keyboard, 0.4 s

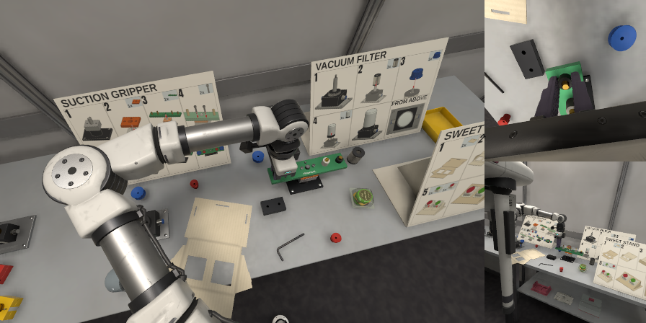R 77 558 278, 0 100 -1, -21 1 98, 19. Base. Camera 655, -3 87 49, 100 4 0

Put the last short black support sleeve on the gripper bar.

> z10
